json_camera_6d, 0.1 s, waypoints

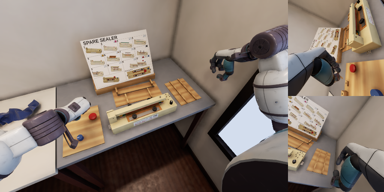R 351 -101 645, 1 66 75, -17 -74 65, 10, tips 24 37 133, 26 80 136, 9 55 92. L -314 78 645, -43 26 87, -49 74 -46, 2, tips 22 -45 153, 34 -67 154, 8 -69 154. Base. Head -24 48. Camera 1496, 0 -66 -75
{"right": {"position": [0.351, -0.101, 0.645], "rotation": [-0.986, 0.129, -0.104, -0.165, -0.742, 0.649], "gripper": 0.010, "thumb": [0.024, 0.037, 0.133], "index": [0.026, 0.080, 0.136], "middle": [0.009, 0.055, 0.092]}, "left": {"position": [-0.314, 0.078, 0.645], "rotation": [0.757, 0.626, 0.186, -0.493, 0.735, -0.465], "gripper": 0.002, "thumb": [0.022, -0.045, 0.153], "index": [0.034, -0.067, 0.154], "middle": [0.008, -0.069, 0.154]}, "base": [0.000, 0.000, 0.000], "head": [-0.419, 0.845]}

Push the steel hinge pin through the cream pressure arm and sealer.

{"right": {"position": [0.351, -0.101, 0.646], "rotation": [-0.986, 0.129, -0.104, -0.165, -0.742, 0.649], "gripper": 0.010, "thumb": [0.024, 0.037, 0.133], "index": [0.026, 0.080, 0.136], "middle": [0.009, 0.055, 0.092]}, "left": {"position": [-0.292, 0.085, 0.638], "rotation": [0.654, 0.711, 0.259, -0.578, 0.690, -0.436], "gripper": 0.000, "thumb": [0.024, -0.061, 0.147], "index": [0.032, -0.059, 0.151], "middle": [0.008, -0.061, 0.150]}, "base": [0.000, 0.000, 0.001], "head": [-0.419, 0.846]}
